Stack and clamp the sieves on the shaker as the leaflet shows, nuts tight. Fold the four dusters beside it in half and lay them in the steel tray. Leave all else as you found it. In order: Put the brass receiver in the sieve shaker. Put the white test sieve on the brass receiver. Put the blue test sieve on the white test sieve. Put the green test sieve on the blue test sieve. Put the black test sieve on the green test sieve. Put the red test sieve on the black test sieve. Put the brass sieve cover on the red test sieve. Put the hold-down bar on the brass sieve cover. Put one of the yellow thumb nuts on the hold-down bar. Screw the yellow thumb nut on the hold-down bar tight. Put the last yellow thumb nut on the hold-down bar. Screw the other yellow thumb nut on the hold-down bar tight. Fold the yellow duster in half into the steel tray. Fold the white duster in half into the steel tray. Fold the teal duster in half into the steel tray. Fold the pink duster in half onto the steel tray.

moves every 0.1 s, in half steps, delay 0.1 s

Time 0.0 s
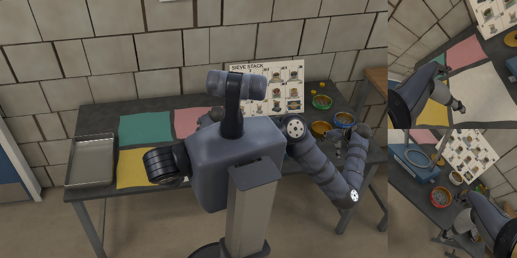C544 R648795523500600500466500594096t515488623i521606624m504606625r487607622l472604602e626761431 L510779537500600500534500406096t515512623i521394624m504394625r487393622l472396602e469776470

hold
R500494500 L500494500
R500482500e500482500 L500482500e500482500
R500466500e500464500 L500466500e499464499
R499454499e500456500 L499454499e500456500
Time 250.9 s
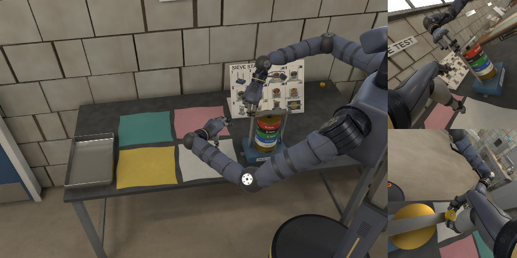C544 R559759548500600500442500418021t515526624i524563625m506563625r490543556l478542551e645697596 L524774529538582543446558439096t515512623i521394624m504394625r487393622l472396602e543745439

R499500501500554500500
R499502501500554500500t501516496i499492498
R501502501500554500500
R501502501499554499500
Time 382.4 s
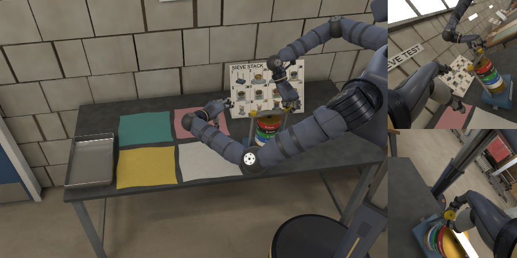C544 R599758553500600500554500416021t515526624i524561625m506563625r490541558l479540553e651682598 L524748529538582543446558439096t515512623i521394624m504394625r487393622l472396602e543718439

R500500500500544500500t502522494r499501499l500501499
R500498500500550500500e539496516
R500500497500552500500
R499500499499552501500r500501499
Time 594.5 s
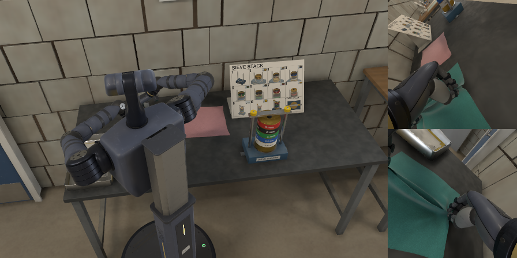C544 R415823625498600500401498486000t517544622i523557625m505554624r490543556l478541551e504748597 L425819576502600500401502486000t515472623i520456623m505458623r490457556l478458551e358763509

R500474500t501513494
R500476500
R500484500m500492497
hold
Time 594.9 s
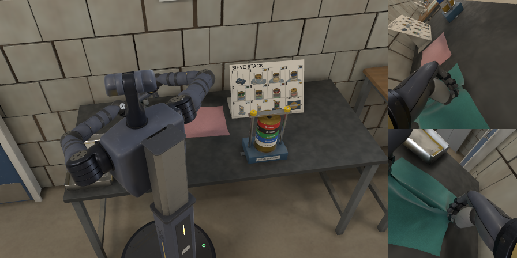C544 R415819625498600500401498486000t517544622i523556625m505553624r490543556l478541551e505746597 L425818576502600500401502486000t515472623i520456623m505458623r490457556l478458551e358763509

hold
Rt501514494
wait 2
R500484500i498489496 L500484500
R500468500 L500466500
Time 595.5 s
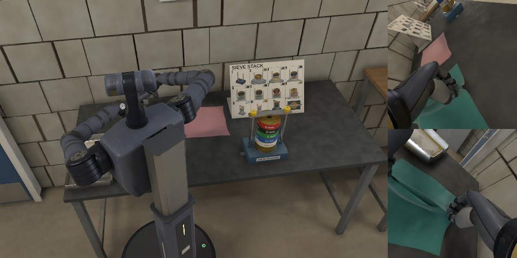C544 R415817625498600500401498486000t517544622i523556625m505553624r490543556l478541551e506745597 L425817576502600500401502486000t515472623i520456623m505458623r490457556l478458551e358762510

R501450501 L500450500
R501438501t501515494 L501440499
R501434501 L501434499
R500434500 L499434499e485452511
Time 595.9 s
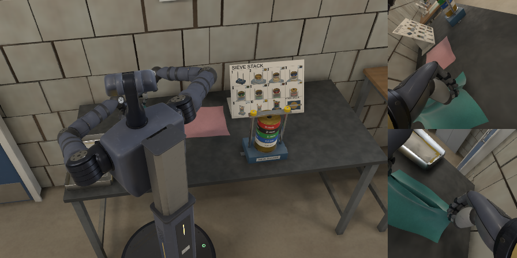C544 R415805625498600500401498486000t517544622i523556625m505553624r490543556l478541551e508741597 L425805576502600501401502486000t515472623i520456623m505458623r490457556l478458551e355757511

R500434500i499488496m500492496 L499436499e482438510
R497436497 L497436497e487450506
R492438488 L492438488e482456500
R485442481t500516493i497488495 L484442479e472456493
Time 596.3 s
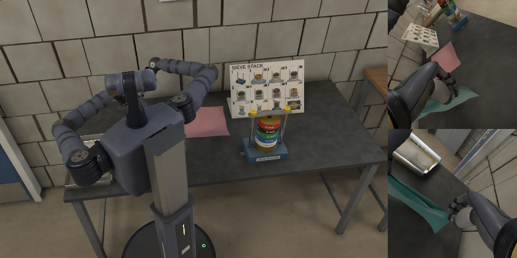C544 R414791624498600500401498486000t518544622i525556626m505551624r490543556l478541551e510737597 L424791575502600501401502486000t515472623i520456623m505458623r490457556l478458551e351745512

R478450469m500493496 L478450469
R471458462 L472458460
R467466454e487482506 L467468454
R464472451 L464474451
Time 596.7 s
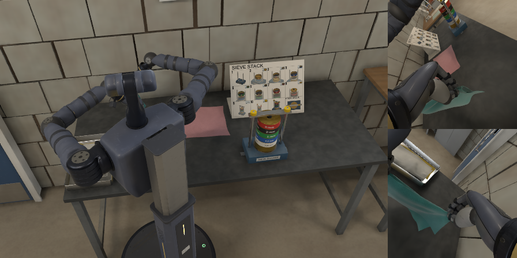C544 R409781617498600500401498486000t517544622i524556626m505551624r490543556l478541551e508734598 L418781567502600501401502486000t515472623i520456623m505458623r490457556l478458551e342740506

R465478449 L465478449
R465480449 L465480449
R463484447 L465484449
R463488447 L463488447e461492454
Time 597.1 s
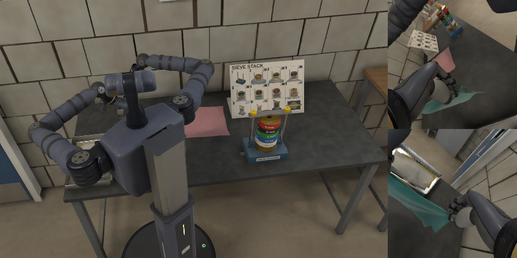C544 R401777605498600500401498486000t517544622i524556626m505551624r490543556l478541551e503732599 L410777556502600501401502486000t515472623i520456623m505458623r490457556l478458551e333739496

R463492447 L463494447e462492451
R463496447 L463498447
R462500446 L463498447
R460500447 L463498447
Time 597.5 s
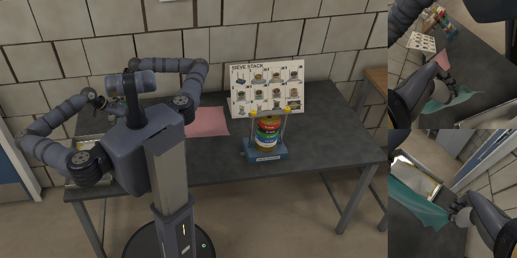C544 R394776595498600500401498486000t517544622i524556626m505551624r490543556l478541551e498732601 L403776545502600501401502486000t515472623i520456623m505458623r490457556l478458551e326738488

R463500447e461490508 L462502446
R465500446 L462502446
R463500447 L463500447
R463500447 L463498447e479496438
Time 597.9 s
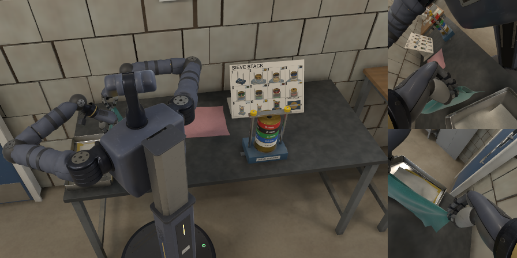C544 R384776581498600500401498486000t517544622i524556626m505551624r490543556l478541551e487731602 L394776532502600501401503486000t515472623i520456623m505458623r490457556l478458551e318739471

R463500447 L463500447e480496432
R463500447 L463502447e485498435
R467500452 L466500453
R471498459 L471498459
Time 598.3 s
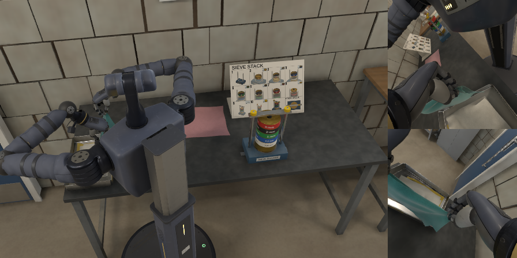C544 R376776570498600500401498486000t517544622i524556626m505551624r490543556l478541551e476730603 L386776520502600501401502486000t515472623i520456623m505458623r490457556l478458551e315739456

R480498469 L479500471
R487500479 L487500479
R493500490 L493500490
hold
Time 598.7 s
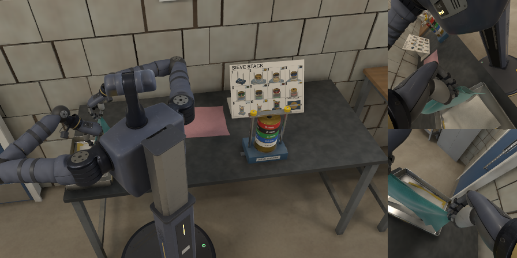C544 R373776565498600500401498486000t517544622i524556626m505551624r490543556l478541551e471730602 L382776515502600501401502486000t515472623i520456623m505458623r490457556l478458551e314739450

hold
hold
hold
hold
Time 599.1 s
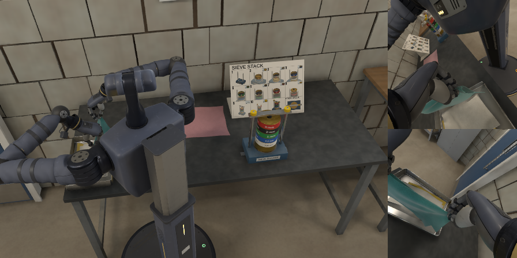C544 R373776565498600500401498486000t517544622i524556626m505551624r490543556l478541551e471730602 L382776515502600500401502486000t515472623i520456623m505458623r490457556l478458551e314739450

hold
hold
R497508500 L497508500
R493518498 L493518498
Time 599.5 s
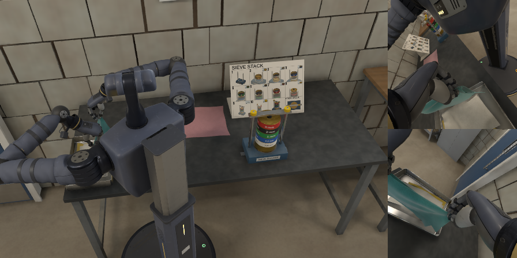C544 R373776565498600500401498486000t517544622i524556626m505551624r490543556l478541551e470730602 L382776515502600501401502486000t515472623i520456623m505458623r490457556l478458551e314739450

R490528498 L490528498
R489534497 L490532498
R490536498 L490536498
R492536500 L490536498
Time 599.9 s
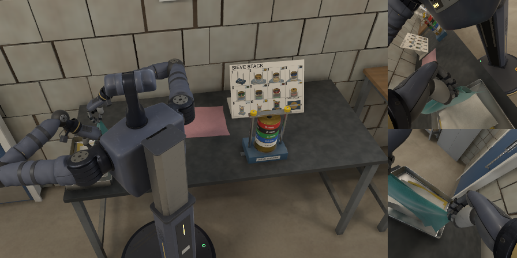C544 R370783564498600500401498486000t517544622i524556626m505551624r490543556l478541551e468734602 L380783515502600500401503486000t515472623i520456623m505458623r490457556l478458551e315743447

R493536498 L493536498
R493536498 L493536498e502508493
R487536498 L487534498
R480532499 L480532499
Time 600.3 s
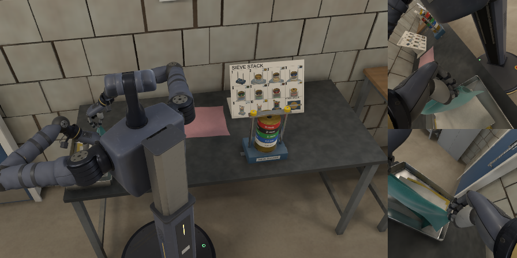C544 R368791564498600500401498486000t517544622i524556626m505551624r490543556l478541551e466739601 L378791515502600500401502486000t515472623i520456623m505458623r490457556l478458551e315745445

R478530496 L476530497
R475526496 L473526494
R472524496 L472524496
R472524496 L472524496
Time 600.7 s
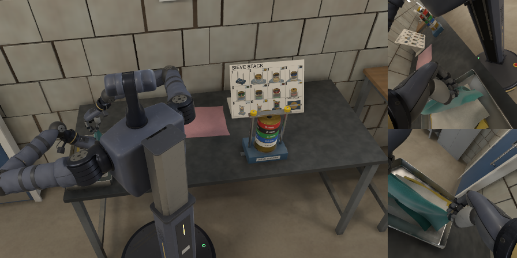C544 R363798563498600500401498486000t517544622i524556626m505551624r490543556l478541551e460742600 L372797514502600501401503486000t515472623i520456623m505458623r490457556l478458551e315747442

R472524496 L472526496
R470524497 L472524496
R472524496 L472524496
R472524496e472506490 L472524496
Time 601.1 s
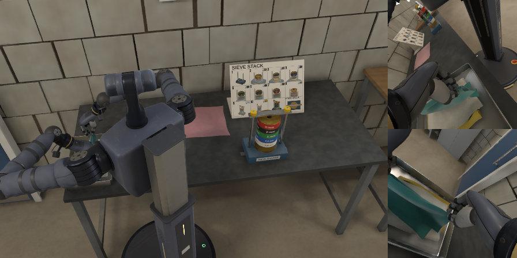C544 R356803563498600500401498486000t517544622i524556626m505551624r490543556l478541551e454746597 L366803513503600501401503486000t515472623i520456623m505458623r490457556l478458551e316749438

R472526496 L472524496
R472524496 L472526496
R475526496 L473526497
R473526497 L473526497
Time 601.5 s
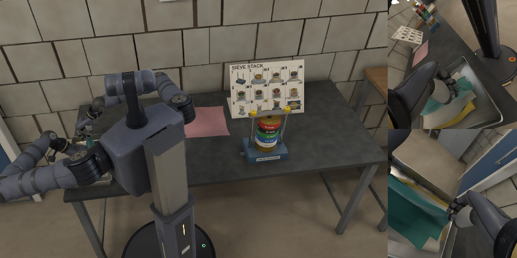C544 R350809562499600500401499486000t517544622i524556626m505551624r490543556l478541551e448748595 L359809512503600500401503486000t515472623i520456623m505458623r490457556l478458551e317750436

R473526497 L473526497
R473526497 L475526496
R475526496 L475526496
R475526496 L475526496e500500500
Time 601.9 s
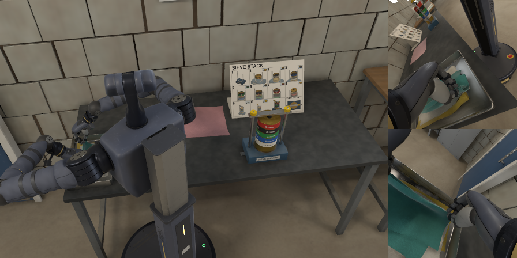C544 R344815561499600500401499486000t517544622i524556626m505551624r490543556l478541551e443751591 L353815511502600501401503486000t515472623i520456623m505458623r490457556l478458551e317752435

R476524497 L476524497
R479520497 L479518497
R485514498 L485514498
R490508498 L490510498
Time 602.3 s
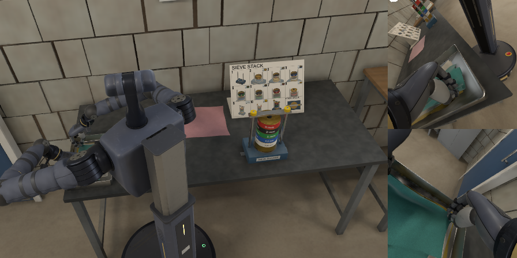C544 R339819560499600500401499486000t517544622i524556626m505551624r490543556l478541551e438754588 L349819511502600501401503486000t515472623i520456623m505458623r490457556l478458551e317752435

R496504498
hold
L500500500
hold
R500498500 L500498500
R504488502 L504488502
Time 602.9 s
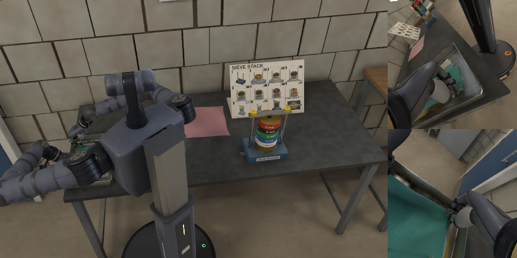C544 R339820560498600500401498486000t517544622i524556626m505551624r490543556l478541551e438754587 L348820510502600501401502486000t515472623i520456623m505458623r490457556l478458551e317753435

R510476502 L510476502
R515464502 L514464501
R518456502 L517456501
R521454503e519470518 L521454503
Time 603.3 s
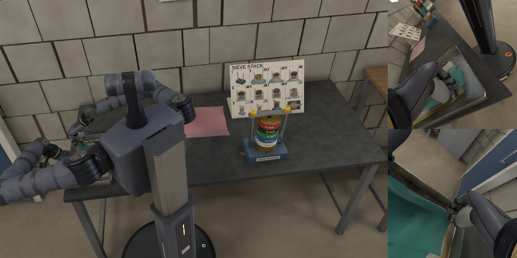C544 R341814561498600500401498486000t517544622i524556626m505551624r490543556l478541551e441751590 L350814511502600501401502486000t515472623i520456623m505458623r490457556l478458551e317750434

R524454503e523468520 L524454503
R527456503 L527456503
R528458502 L530458503
R528458502 L530458503
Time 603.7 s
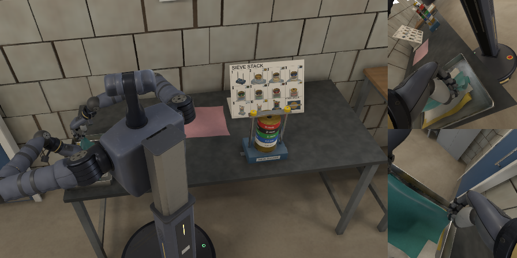C544 R346804561498600500401498486000t517544622i524556626m505551624r490543556l478541551e446745594 L356804511502600501401502486000t515472623i520456623m505458623r490457556l478458551e316747435

R530458503 L530458503
R532460503 L531460502
R531460502 L534460502
R534460502 L534462502e496484514
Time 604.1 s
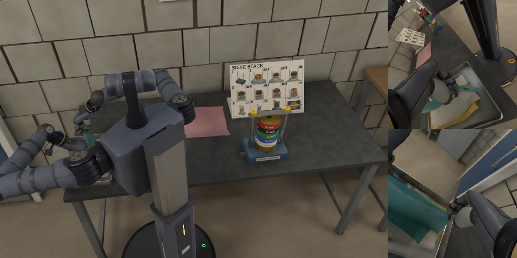C544 R353795562498600500401498486000t517544622i524556626m505551624r490543556l478541551e452741598 L363795512502600501401502486000t515472623i520456623m505458623r490457556l478458551e315745437

R535462503 L534462502e496482517
R537464502 L537464502e496484517
R535464500 L537464502
R537464502 L537464502
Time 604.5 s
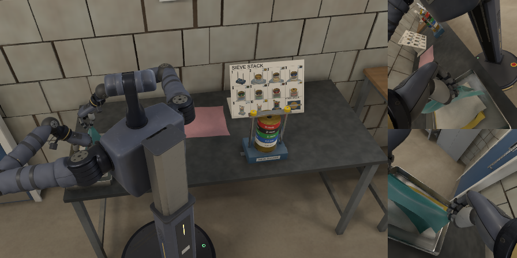C544 R361787562498600500401498486000t517544622i524556626m505551624r490543556l478541551e460736600 L370787512502600500401502486000t515472623i520456623m505458623r490457556l478458551e314741441

R537468502e535478509 L538466503
R537474502e534478507 L537472502
R534478502 L532480503
R525486501 L525486501
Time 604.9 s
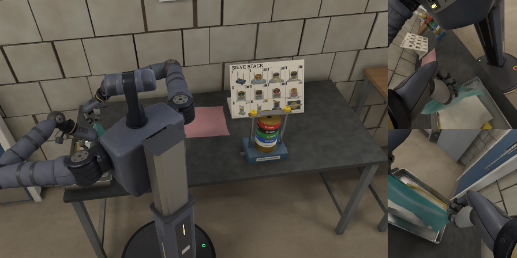C544 R369780563498600500401498486000t517544622i524556626m505551624r490543556l478541551e467732602 L378780513502600500401502486000t515472623i520456623m505458623r490457556l478458551e314739446

R517490501 L517490501
L510496499
hold
R500500500
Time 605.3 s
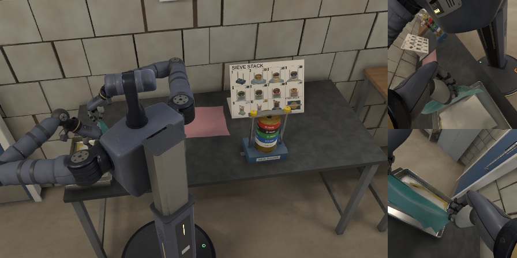C544 R372778563498600500401498486000t517544622i524556626m505551624r490543556l478541551e469732602 L382778513502600500401502486000t515472623i520456623m505458623r490457556l478458551e314739447

hold
hold
hold
hold
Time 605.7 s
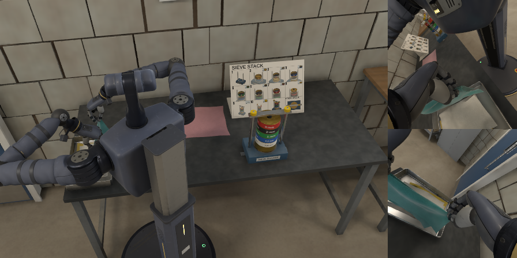C544 R372778563498600500401498486000t517544622i524556626m505551624r490543556l478541551e469732602 L382778513502600500401502486000t515472623i520456623m505458623r490457556l478458551e314739447

hold
hold
hold
hold
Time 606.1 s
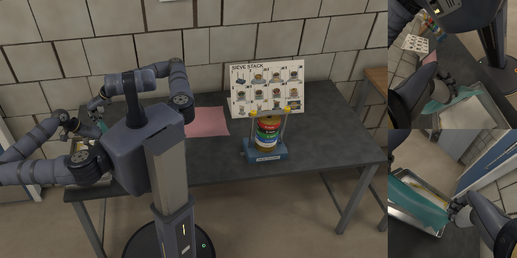C544 R372778563498600500401498486000t517544622i524556626m505551624r490543556l478541551e469732602 L382778513502600500401502486000t515472623i520456623m505458623r490457556l478458551e314739447

hold
hold
R510500502 L510500502
R520500504 L520500504
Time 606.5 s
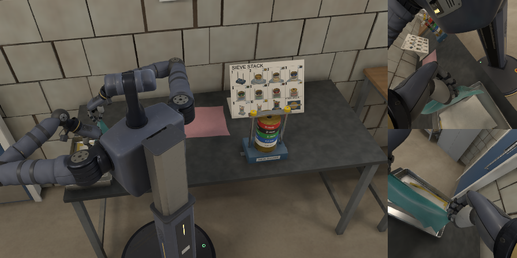C544 R373778563498600500401498486000t517544622i524556626m505551624r490543556l478541551e470732602 L382778513502600500401502486000t515472623i520456623m505458623r490457556l478458551e314739448

R531500507 L529500509
R538500509 L536500510
R539502511 L541502509
R539504511 L541504509
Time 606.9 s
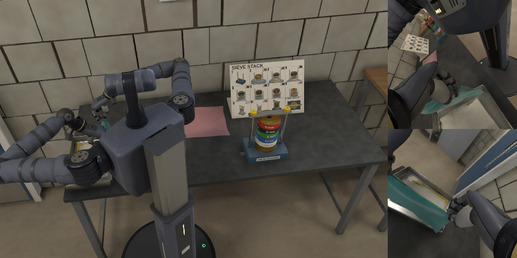C544 R380778565498600500401498486000t517544622i524556626m505551624r490543556l478541551e478732603 L389778515502600500401502486000t515472623i520456623m505458623r490457556l478458551e315740455

R538506509 L539506508
R536510508 L536510508
R532520509 L531520507
R525528507 L525528507
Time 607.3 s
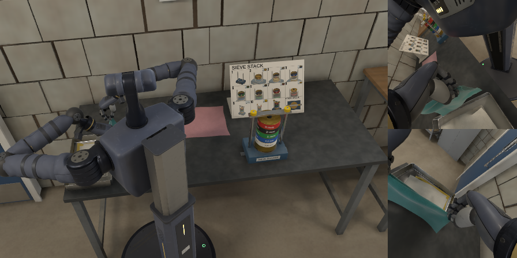C544 R388780567498600500401498486000t517544622i524556626m505551624r490543556l478541551e487733602 L397780517502600500401502486000t515472623i520456623m505458623r490457556l478458551e316742462

R514534504 L514534504e505512512
R506538500 L504536502
R493536498e496510501 L493534498
R482530498 L483530496
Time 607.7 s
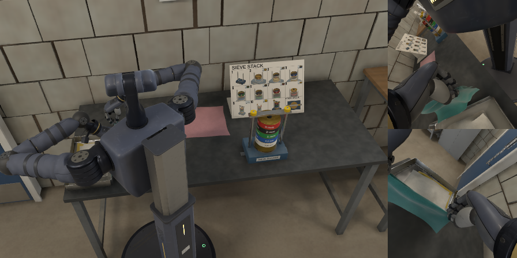C544 R390788568498600500401498486000t517544622i524556626m505551624r490543556l478541551e489737602 L400788518502600500401502486000t515472623i520456623m505458623r490457556l478458551e317745463

R471520494 L469520496
R462510494 L462510494
R459504494 L459504494
R461502495 L461502495
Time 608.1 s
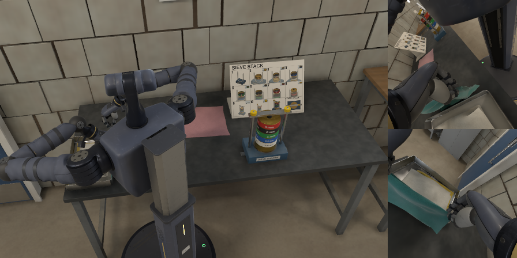C544 R383792566498600500401498486000t517544622i524556626m505551624r490543556l478541551e480739602 L393792517502600500401502486000t515472623i520456623m505458623r490457556l478458551e316746455

R461502495 L461504495
R462504494 L462504494
R462504494 L462504494
R462504494 L461504492
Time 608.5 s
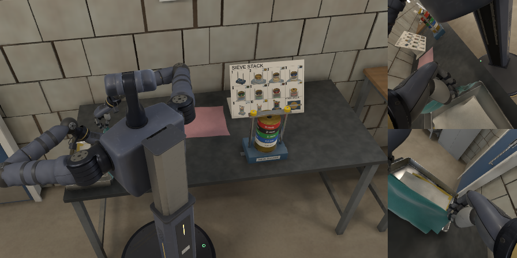C544 R375793565498600500401498486000t517544622i524556626m505551624r490543556l478541551e471740602 L384793516502600501401503486000t515472623i520456623m505458623r490457556l478458551e315746449

R461504492 L459504494
R461506492 L461506495
R461506492 L461506492
R461508492e461500492 L462508491
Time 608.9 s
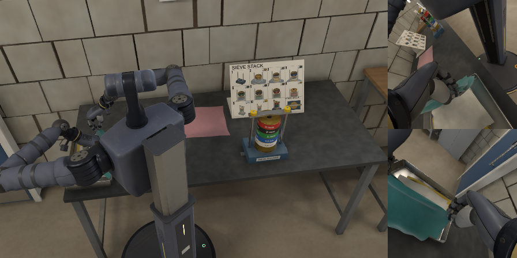C544 R366794563499600500401499486000t517544622i524556626m505551624r490543556l478541551e463741600 L375794514502600501401503486000t515472623i520456623m505458623r490457556l478458551e315745442

R462510494 L464510492
R464510492 L464512492
R465514491 L464516492e501494483
R466518493 L465518494
